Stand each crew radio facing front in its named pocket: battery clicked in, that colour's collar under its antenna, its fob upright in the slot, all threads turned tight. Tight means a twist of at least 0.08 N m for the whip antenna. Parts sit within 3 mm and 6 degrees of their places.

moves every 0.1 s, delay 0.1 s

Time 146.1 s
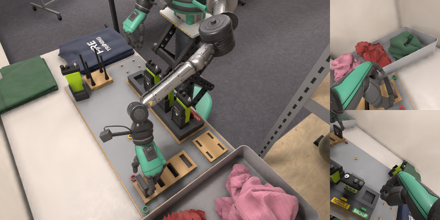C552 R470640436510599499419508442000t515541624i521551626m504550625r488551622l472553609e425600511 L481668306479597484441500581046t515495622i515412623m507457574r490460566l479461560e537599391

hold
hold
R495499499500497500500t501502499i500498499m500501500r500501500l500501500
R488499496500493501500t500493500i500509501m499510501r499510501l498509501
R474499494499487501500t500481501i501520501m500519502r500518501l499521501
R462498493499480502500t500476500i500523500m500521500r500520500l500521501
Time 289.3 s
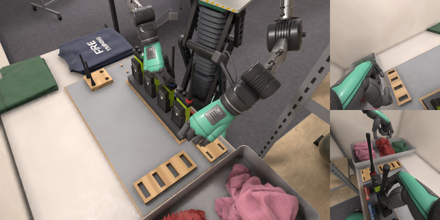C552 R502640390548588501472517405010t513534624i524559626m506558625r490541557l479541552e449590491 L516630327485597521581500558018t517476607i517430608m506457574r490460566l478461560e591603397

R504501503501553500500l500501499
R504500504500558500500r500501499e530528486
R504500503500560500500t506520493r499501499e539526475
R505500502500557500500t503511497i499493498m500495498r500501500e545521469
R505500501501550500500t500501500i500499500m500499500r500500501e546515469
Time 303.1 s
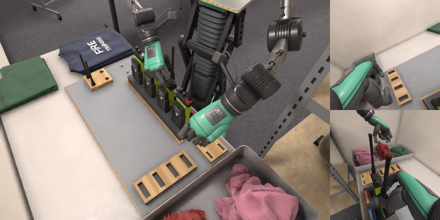C552 R503641391550587505500506400026t515527624i523567625m506568625r490540566l479539559e447587489 L516630327485597521581500558018t517476607i517430608m506457574r490460566l478461560e591603397

R502499496499463500500
R502498497499474499500
R502499499500488499500
hold
hold
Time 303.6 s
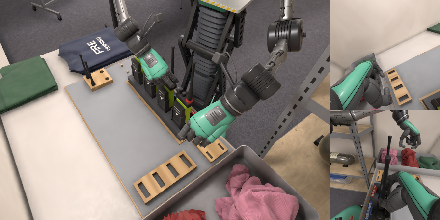C552 R503641390544586526543505410026t515527624i523567625m506568625r490540566l478539560e453587480 L516631327485597521581500558018t517476607i517430608m506457574r490460566l478461560e591603397

hold
hold
hold
R499500499t500503500i501495500m500496500
R499500499499500500500t500504500m500495500
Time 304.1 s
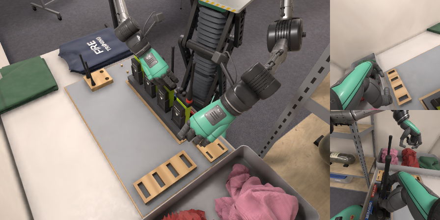C552 R503641390544586525542505410026t515527624i523567625m506568625r490540566l478539560e453587480 L516631327485597521581500558018t517476607i517430608m506457574r490460566l478461560e591603397

Ri500495500m500495500
Rt500503500i500494500m500495500
Rt500503500i500494500m500495500
Rt500503500i500496500m500495500
Rt499500500m500499499
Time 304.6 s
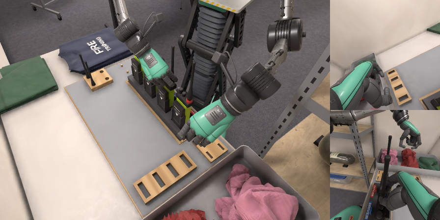C552 R503641390544587525542504410013t515531624i524559626m506560626r490540566l478539560e453587480 L516630327485597521581500558018t517476607i517430608m506457574r490460566l478461560e591603397

R500500500500501500500t501509498i499495498m500496498r500500499l500500499
R499500501500505500500t502517494i498491496m500493496r500500497l501500497
R499500502500511500500t502522491i497488495m499490495
R499500502500518500500t502521492r500500497l501501497
R499500503500524500500i498488496m499489496r500500497l501500497
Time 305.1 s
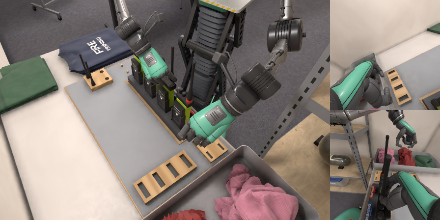C552 R503641390547587518529504404010t513534623i524558625m506559625r490540563l479539557e450587484 L516631327485597521581500558018t517476607i517430608m506457574r490460566l478461560e591603397

R499501504501530500500t505520493i498488496m500489495l501500498
R499501505501534500500m500488495r500500497l500500498e492506524
R500500504500533500500e499515522
R500500503500529500500i497488495r500501497l500500498
R500500502500523499500
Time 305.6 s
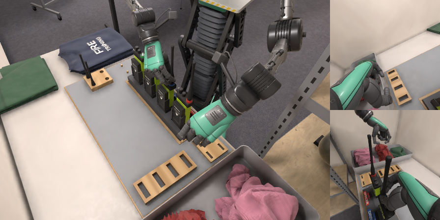C552 R502641391549587492475505403009t512534623i524558626m506560625r490540559l479540553e447591495 L516630327485597521581500558018t517476607i517430608m506457574r490460566l478461560e591603397

R500500501500518499500t507519493r500501498l500501498
R500500500500510500500
Rt509519493r500501498
R499500500500501500500
Rm499487494r499501499l500501499
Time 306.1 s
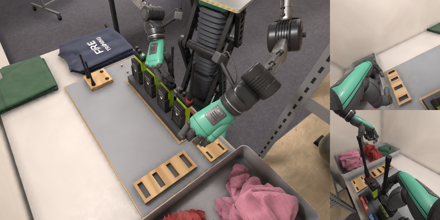C552 R502641390547586484460505409009t512535623i524558626m506560626r490542556l478541551e449595497 L516630327485597521581500558018t517476607i517430608m506457574r490460566l478461560e591603397

hold
Rt510519494i497487495r500501500
R500500500
hold
Lt500500501i500499502m500500501
Rt510520493 Lt501505509i500492511m499499512
Lt501518516i501479516m499488532
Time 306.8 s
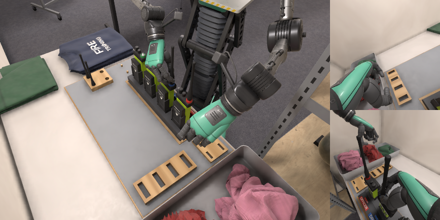C552 R502641391547587484460505409009t513534623i525558626m506559625r490543556l478542551e449595497 L516630327485597521581500558019t517477607i517429609m506457575r490460566l478461560e591603397

Lt501529515i504471513m499458546
Lt498529507i505478506m501446537
Rt511520493i496486494 Lt498517501i504490501m501454517
Lt497508499i504496499m501473502
hold
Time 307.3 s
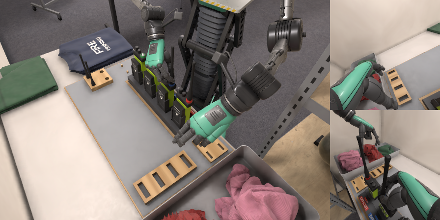C552 R502641391547587484460505409009t513534623i525558626m506559625r490543556l478542551e449595497 L516630327485597521581500558096t516511624i522397625m506401627r490460566l478461560e591603397

hold
Lt500501500
Rt512520492m500488494
hold
hold
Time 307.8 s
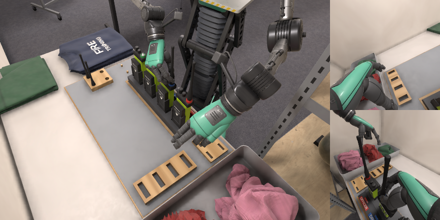C552 R502641391547587484460505408009t514534623i524558626m506559625r490543556l478542551e449595497 L516630327485597521581500558096t515513623i524395624m506393626r490460566l478461560e591603397

Rt511518494i497487495m499489495 L500501505500497500500t500499501i500503501m500501500
R500499500500500500500t505508498i498494498m500495498 L501502512501494500500t500494502i500510501m500507500
Rt499500500i500501500m500501500 L504504523502488500500t500488502i500515501m500512500
Rt500499500i500501500 L508506533503481500500t500489501i500512500m500511500
Rt500499500i500501500m500502500 L516508542505473500500t500489500i500511500m500511500
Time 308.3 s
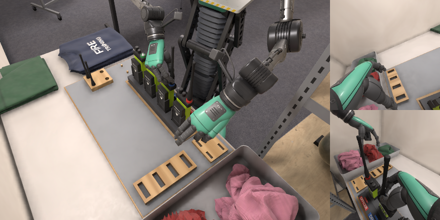C552 R502641390547587484460505408012t513533624i525560626m506560625r490543556l478542551e449594497 L517632333482596521573499568084t515504625i524408626m506403626r490460566l478461560e596610404

R500499500t501498500i500502500m500503500 L523507546506467501500t500492499i500511500m500512500
R496495502t501497500i500504500m500504500 L527504549506463502500t500490500i500511500m500512500
R490489504i500504499m500502500r500499502l500499501 L526500551506461502500t500489500i500511500m500512500
R482481507t501493500i499508499m500506500r500498504 L521493551506461503500t500489500i500505500m500512500e502519556
R475476510t501496501i499506500r500499503l500499504 L514488549505461503500t500490500i500505500m500505500e491516552
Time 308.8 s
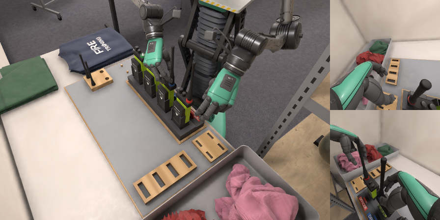C552 R500638391547587484460505408020t514529624i525564626m506564625r490542557l478541551e446592499 L528633358467593513520493598051t515488625i524424626m506421626r490460566l478461560e606623431

R463473517499500501500r500499506 L504492540504460504500t500492500i500503500m500505500e489509534
R453476525t501499500l501499506 L494502528504460504500t500498499i500505499m500503499l500500499e490504514
R447484531500500501500r500499505l501499504 L485512515503463505500t499500500i500501500m500503500l501500500e488501496
R446494534500500502500r500500502l500500503 L480518506502467505500t500499500i500501500m500501500e482501491
R446505536499500502500r500500502l500500502 L480521499502474504500t500494500i500502500m500502500r500500499l500500499e480501490
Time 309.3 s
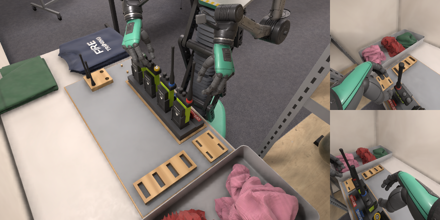C552 R477627403546587483460503409029t515525624i524569626m506569625r490540565l479539558e437581517 L525633372456589491455486588037t515481624i524429625m506428625r490460566l479461559e600625439

R446511537499501502500 L483518497501481503500t500499500i499500500m500501500r500500501l500499500e481500490
R445514536499501502500 L488512497500487501500t500499500i500499500m501500500r500500501l500500501e488499490
R444514534 L492508499500492501500t500501500l500500501e493498492
R442512531500500502500 Lm500499500
R441510528500500502500
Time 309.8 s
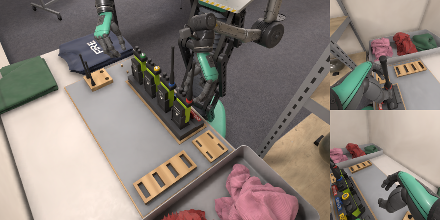C552 R448633420542588481459500409029t515525624i524569626m506569625r490540566l478539559e437572536 L519640371456588480433484573034t515478624i524429625m507429625r490460566l479461560e595625435

R440510526
R439512526499500501500 L500500499
R440517526499500502500
R443521527
R448527527500500502500
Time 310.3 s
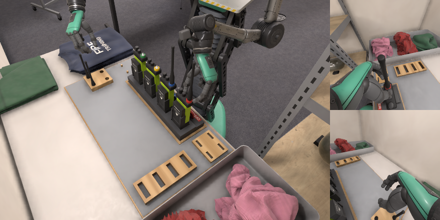C552 R417640433540589479459498409029t515525624i524569626m506569625r490540566l478539559e438574539 L519640371456588480433483573035t515478624i524429625m506428625r490460566l479461560e595625435

R452534527
R461544524499500502500
R471552520499500503500e505526477
R487556511
R502555501
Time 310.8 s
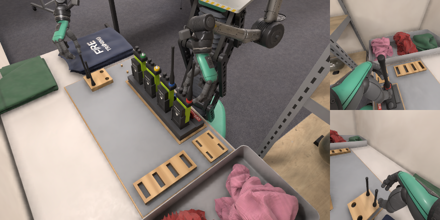C552 R396661445538590478459495409029t515525624i524569626m506569625r490540566l478539559e440586529 L519640371456588480433483573035t515478624i524429625m506428625r490460566l479461560e595625435

R514547493
R517535490500501502500
R514522491
R510513494
hold
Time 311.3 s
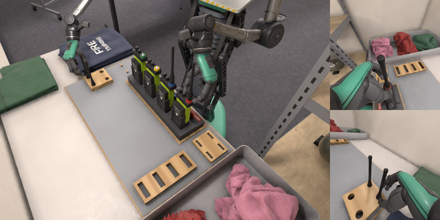C552 R402680442536590477458494409029t515525624i524569626m506569625r490540566l478539559e445595523 L519640371456588480433483573035t515478624i524429625m506428625r490460566l479461560e595625435

R501501499
hold
hold
hold
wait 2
R501503500t500504501i500493500m500495500 L500499500500504500500t500495500i500505500m500505500
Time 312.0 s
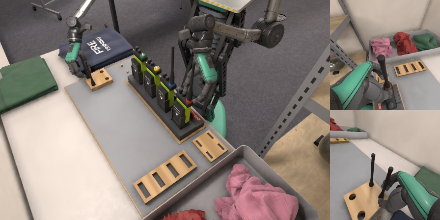C552 R402681442536590477458494410029t515525624i524569626m506569625r490540566l478539559e445595523 L519640371456588480433483573035t515478624i524429625m506428625r490460566l479461560e595625435

R502507500501499499500 L500499500500509500500
R503509500t500505500i500493500m500495500 L500499500500512500500t500495500i500505500m500505500
R501507500t500506500i500493500m500495500 L500499500500512500500t500496500i500505500m500505500
R500505500t500506500i500493500m500495500 L500499500500508500500t500496500i500505500m500505500
Rt500505500i500493500m500494500 Lt500496500i500505500m500505500
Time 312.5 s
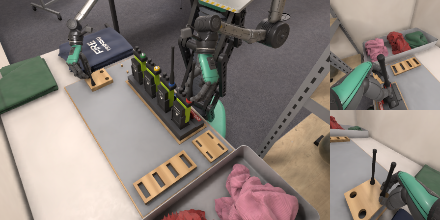C552 R403684442537590479459495409012t515532625i524558626m506561626r490540566l478539559e447597519 L518640371454588488446483583020t515471624i524437625m506436625r490460566l479461560e600624434

Rt500501499i500492499m500494499 Lt500496500i500505500m500505500
R500501501t500506498i499496498m500498498 L500499500500502500500t500501500i500505500m500505500
Rt501514496i498495498m500496498r500500498l501500498 L500499499500513500500i500506500m500506500
Rt502520494i498494497m500494497r500500497 L500499497500527501500t500495499i499502499m500502499e529492486
Rt501519494i498492497m499493497l501500497 L500499496500540501500t501486497i499503499m500502498r500500498l500500498
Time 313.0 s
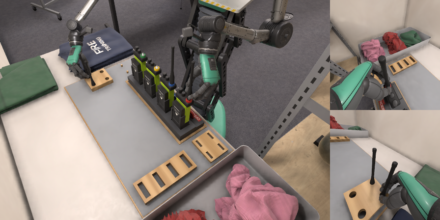C552 R403685442537590478459495409008t516534624i524556626m507559625r490540564l479539558e447597519 L518640371452588497463483591014t515471625i524443626m506443626r490460566l479461560e605623431

R501499500i498490496m499491496r500500497 L500499496500547500500t501480494i499505497m500504497r500500497l501500497
R500493500r500500497l500500498 L498498496500549500500t501481494i499508497m500507496r500500497
R499486500t501515495i498492497m500493497r500500497l500500498 L498498496500550501500i498510496m499510495r500500497l501499497
R499476500500499500500t501513496i498494498r500500497l500501498 L497498496500550501500r500500497
R501468500500496500500r500500497l500501498e489480519 L497498496500550501500r500500497l500500498
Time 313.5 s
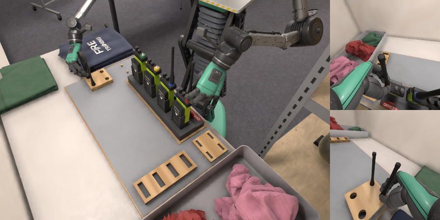C552 R403679442537590479459496409008t515534625i524555626m506559625r490540560l479540554e445595524 L518641370467588534545483588012t515467624i524441625m506440625r490460562l479460556e620612415

R505457499500491500500i499493497l500501498e487475518 L497498496500550501500m500510496r500500497l500500498
R511449497499486500500t502515495i499492497r500501498l500501498e488473517 L497498497501549501500t501487496i499507498m500508497
R524447495499483500500t502517494i498491496m500492496l500501498 L496498498501544501500t500496499i500502499m500503499r500500501l500499500
R538451493500482500500t502518494m500491496r499501498 L496498499500536501500t500501500i500499500m500499500l500500501
R550459491500481500500r499501499 L498498500500522501500t500501500
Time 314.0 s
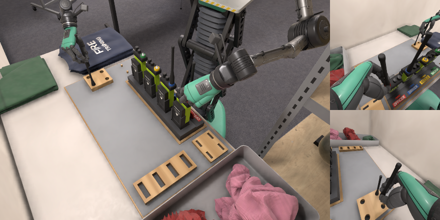C552 R413655440540591488482495402007t515534624i524555625m507559625r490541557l478541551e439581534 L518641369501588548594483529013t515468624i524440626m506440626r490460561l479460554e609604400

R557466489500480500500 L500498501500506501500t500502500i499499500m500497500
R559468486500478500500 L502499501500487500500t500502500i500498500m500497500
R557466482500474500500m499491496r500502499 L504500500500472500500t500505500i500493500m500494500r500500501l501500501
R556466478500468500500e494499474 L505500500500461500500r500500502l501501502e531509522
R556469474499463501500e494503460 L504500502500454499500t500502500r500499503l500501503e529511527
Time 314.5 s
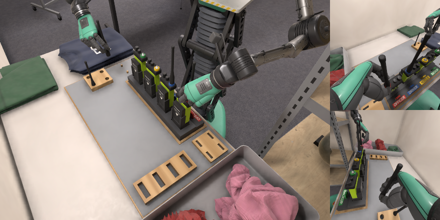C552 R442638434540592506525495403007t515534625i524555625m506559625r490543556l478542551e437577532 L519640370488588547583483553025t515473625i524434626m506434626r490460562l479460556e616605405

R556474470499460501500e497507447 L503500503500451500500r500500503e522514530
R558481468499459501500e502510436 L503500504500450500500t500495500i500504500m500504500r500500503l500500503
R558490467499460501500e508508431 L503501504500450500500t500493500i500506500m500506500
R557495468499462501500 L502500504500450500500i500506500
R551499472499466500500 L501501504500450500500t500495500i500506500m500506500
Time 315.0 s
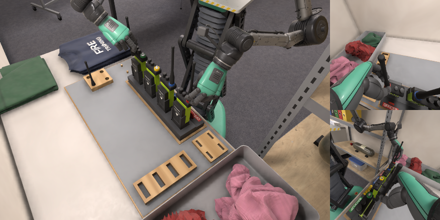C552 R471630419525593528582495443007t515534624i524555625m506559625r490543556l478542551e440581500 L519640371456587521513483598016t515469625i524438626m506438626r490460566l479461560e619615421

R544501476499471500500 L500501505500451499500t501500500i500506500m500506500
R534503481499476500500 L500501505501456499500i500501500m500506500
R526504486499481501500 L499501505501463499500t502491497i499503498m500502498r500500499l500500499
R516504491499487500500 L498501503500478499500t502483495i498505498m500504497r500500497l500500497
R509503495499492500500 L498500502500491499500t503479493i498508497m500506496l501500497
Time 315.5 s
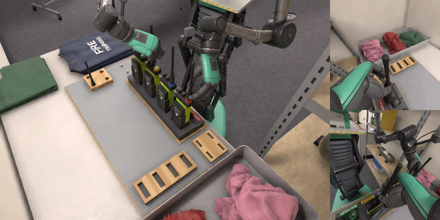C552 R487632411512593534598495480007t515534624i524555625m506559625r490543556l478542551e452582478 L518640371453587488448483584012t514467624i524441625m506441626r491460565l479461559e602624432

Li498509497m500508496r500500497
R502500499 L499500500501503500500t504483495r500500497l501499497
R500500500500500500500 L500500498500514500500t504486496i499508497m500508496
L500500497500528500500t503488497i499507498m500506497r500500497l500500498e529490486
L500500496500540500500t503487496m499507497r499500497l500500498
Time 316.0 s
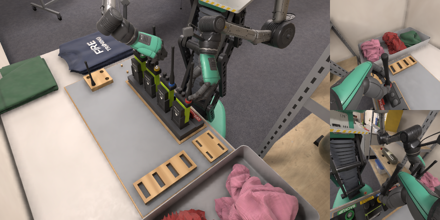C552 R488632411511593534598495483007t515534625i524555625m506559625r490543556l478542551e453582477 L518640371452588497463483592011t515467624i524441626m507441625r491460560l479460554e606622430

L500499496500547500500t502486496i498508498l500500498
L499499496500549500500t502484495i498509497r500499498l500499498
L497499496500550501500t503482494i498510496m500508496r500499498
L496499496500550501500l500499499
L496499496500549501500r500499499l500499499
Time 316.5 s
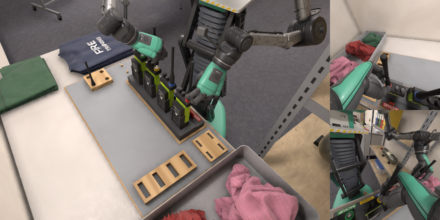C552 R488632410511593534598495483007t515534624i524555625m506559625r490543556l478542551e453582477 L519640370467588534546483587011t514467624i524441625m506442625r490459557l479459552e621610414

L496499497501549501500i498509497m500507497
L496499498501549501500t502486496i499507498m500505498
L496499499500544501500t501495499i500502499m500502499
Ri498492498 L496498500500536501500t500501500i500500499m500499500r500501500
L498498501500522501500t500501500i500499500
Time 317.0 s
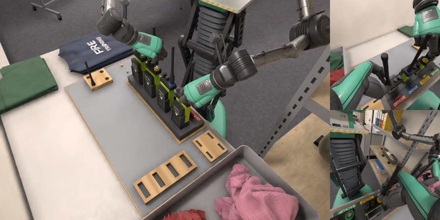C552 R488632410511593534598495483007t515535624i524555626m506559625r490543556l478542551e453582477 L518640369501588548594483529013t515468625i524439625m506441625r490459557l478458551e610603400

Lt500502500i499499500m500498500
Rt501513496i499494497m500493497 Lt500502500i500498500m500497500
Lt500505500i500495500m500494500r500500502l500501501
Li500494500m500494500r500500504l501502503
Lt501503500m500495500r500500507l500502505
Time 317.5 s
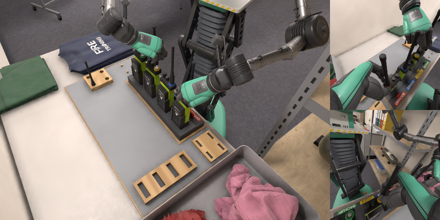C552 R488632411511593534598495483008t515534625i524555625m507559625r490543556l478542551e453582477 L518640370504588548596484522023t514473625i524434625m506435625r491460559l478460553e608603399

hold
Lr499500504
R501501500 L501500500500493499500l501500502
R502503500500500501500 L502501500500480499500r500500502
R502505500500500502500 L503501501499466499500l500500502
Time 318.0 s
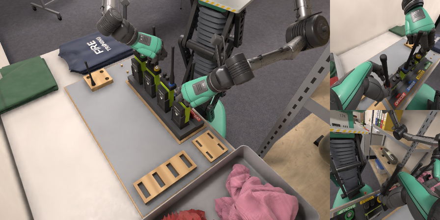C552 R488633410511593534598495483008t515534625i524555625m507559625r490543556l478542551e453582476 L518640369499588548593483534027t515474625i524432625m506433625r490460565l479461557e611603400

R502506500 L504501502499457499500l500500502e533509524
R501507501 L504501503500452500500e527512528
R500507501 L503501504500451500500e517516530
R499504501500506500500 L502500505500450500500t500494500i500505500m500504500e504520532
R499502501500518500500 L501500505500450500500
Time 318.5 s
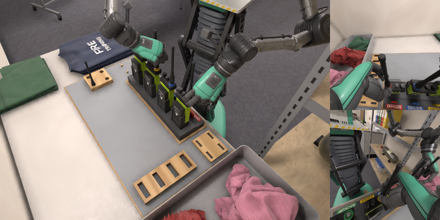C552 R489636410510593534598496481008t515534625i524555625m507559625r490543556l478542551e453584477 L518641370464588531538483591025t515473625i524433625m506433625r490460566l479461559e622610414

R498502501500531500500t502515495m499492496e479504536 L501500505500450500500t500494500i500505500m500504500
R497502502500540500500t502517494i498493498m499491496 L500500505500450499500i500506500m500504500
R497502503500544500500t502518494i498492498 L499501505500453499500t500500499i500505500m500504500
R497502504500546500500i498492497 L498500504500458499500i500506500m500505500
R498502503500546500500 L499501503500470499500i499500499m500505500
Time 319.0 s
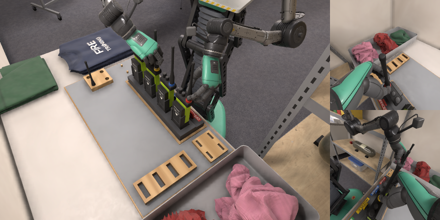C552 R489636411529594520565497424007t516535624i524555626m506559625r490543556l478542551e442585499 L518640371452587494458483589014t514469624i524441626m506440625r490460566l479461559e606622429

R499503503500546500500m499490496 L499501502500485499500t501494499i499502499m500501499
R500502504500545500500e495500538 Lt502487497i499504498m500503498r500500498l500500498
R502502504500545499500e506517533 Lt502483496i499508498m500505497r500500497l501500497
R502502503500545500500e513527526 L499500499501508499500t502487496i499507498
R502502502500546500500 L499500497501521500500r500500497l501499497e522493488
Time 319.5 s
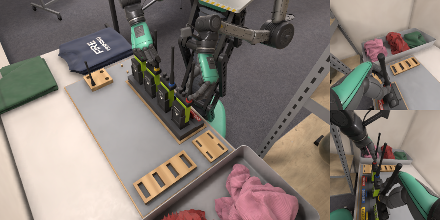C552 R489636411535594494491497400007t515535624i524555625m506559625r490543556l478542551e442590517 L518640371454588489449484585012t514467624i524441626m506440625r490460563l479461557e602623430

R502502502500546500500 L500501496500534500500r500500497
R502502501500546500500 L500501495500543500500t502487496m500507497r500500497l500500498
R503501501500546500500 L499500495501548500500t502485495i498508497r500500497l500500498
R502501501500546500500 L498500495501550500500t502483495m499508496l500500498
R502501500500543500500 L497501496500550501500r500499497l500499498
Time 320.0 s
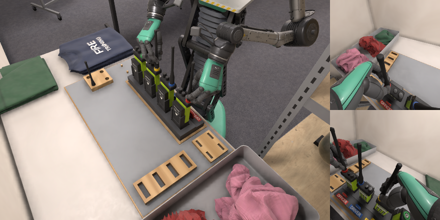C552 R489636411520593470422497438007t515535624i524555625m505559625r490543556l478542551e455606514 L518641371460588524520483596012t514467624i524442625m506440625r491460559l479460553e619613418

R502501500500538501500e532522469 L497501496500550501500
R502501501500528501500 L497501497501550501500l500499499
R501501500500514500500 L496501497501549500500r499499499l500499499
L495501498501549500500
L495501499500550500500
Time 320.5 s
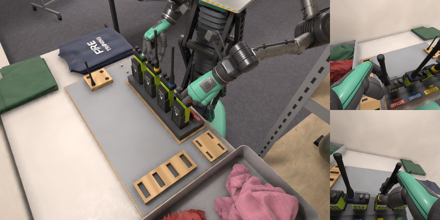C552 R489636411506593464404496473007t515535624i524555625m505559625r490543556l478542551e465613505 L518641370493588547587482546012t515467624i524442625m505440625r490458557l478458551e615603402

L495501501500550501500r500498499
R500501500 L495501501501550501500
L495501502501547500500t501491498i499504499m500504499r500499500
L496501502500541500500t499500500i500501500m500500501r500501500
L497501502499529500500t500501500i500499500m500499500
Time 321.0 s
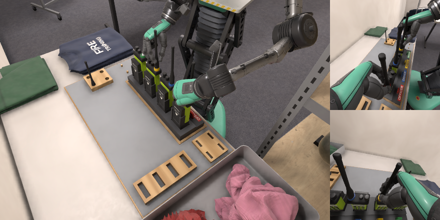C552 R489636411506593464404496473007t515535624i524555625m505559625r490543556l478542551e465613505 L517641370530587538592483466013t515468625i524441626m505440625r490457556l478458551e590597392

L499500501500514500500t500501500i500498500m500497500r500501500
L500500500500504500500t500501500i500498500m500497500
Lt500502500i500497500m500496500
Lt500504500i500494500m500495500r500500503l500501503
Li500494500r500501504
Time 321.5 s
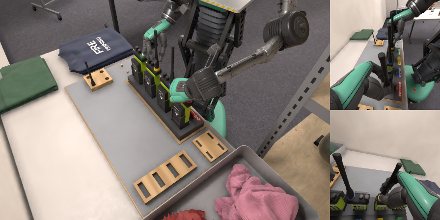C552 R489636411506593464404496473007t515535624i524555625m505559625r490543556l478542551e465613505 L517641370535587534587483455021t515472625i524437625m505435625r490458557l478459552e586596391

Lm501498501r500503504l501503504
Lr500501505l501501504
Lm501499500r500500504l500500503e498504503
Lr500499503l500500503e494510508
L500500501r500500502e490513511
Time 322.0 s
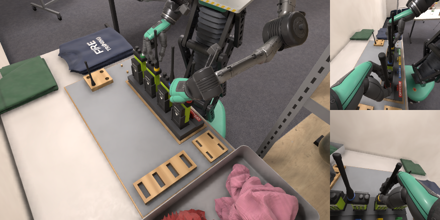C552 R489636411506593464404496473007t515535624i524555625m505559625r490543556l478542551e465613505 L517641370535588534588483455026t515474625i524433626m507433625r490460564l478461558e585597392

Lr500500502e489513512
L500500500l500500501e488511512
Le490508509
hold
hold
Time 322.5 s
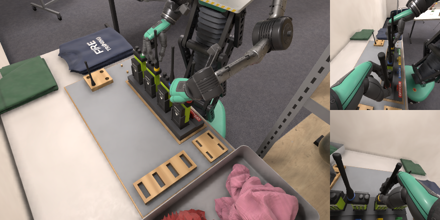C552 R489636411506593464404496473007t515535624i524555625m505559625r490543556l478542551e465613505 L517641370535587534588483455027t515474625i524433626m507432625r490460566l478461559e580602397

Rt501518493i498492497 L500500500
hold
Rt501517494
R500501500t500508498i499496499m500495498
Rt500500501i500501500m500500501
Rt500499500m500501500
Rt500499500i500502500m500502500
R499503500500490497500t500498499i500502499m500502499 L500499500500492500500e511501498
R497505500500473493500t500497500i500503500m500503500 L501499499500481500500
R495505499501458490500t500492500i500510500m500509500r500500503l501498502 L503500499500471500500
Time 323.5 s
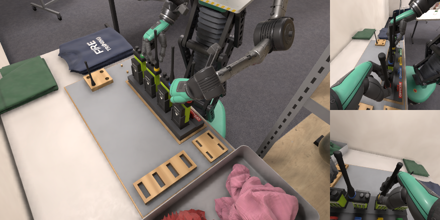C552 R489638411516593467409501458014t515531625i524559625m505562625r490543556l478542551e460611510 L517641370530588538592483466027t515474625i524433626m507432625r490460566l478461559e584603397

R495504499502449489500t500494500m500507500r500498506l501498506e460465531 L504500499500464500500
R495503498503447489500t500497500m501503500r500496505 L505499499500462500500
R495502496504448490500i499502500r500498505l500499503 L504500499500463500500
R496501494504450492500r500500503l500500502 L504500499500464500500
R498499494502450495500r500501503l500500502e489480470 L504500500500464500500
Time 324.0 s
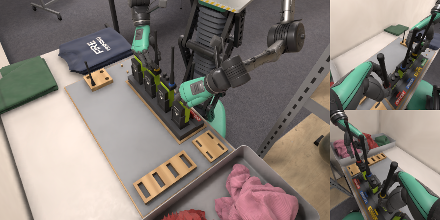C552 R488640411546589505478517404027t515526625i524567625m506568625r490540563l479539557e445595514 L518641370501588548594483528027t515474625i524433626m507432625r490460566l478461559e600613408

R500498494500448498500t500504500i500498500m500498500r500500503l500500503 L504500500500463500500t500496500i500503500m500502500
R501497494499446499500t500507500i500495500m500495500 L504500502501461500500t500493500i500505500m500505500
R503498495500444499500m500495500 L504500503501460500500i500506500
R505498496500443499500t500506500i500495500m500495500 L503500503500459499500t500494500i500506500m500505500
R505499497499443500500t500506500i500495500m500495500 L502500502500459499500t500494500i500506500m500505500
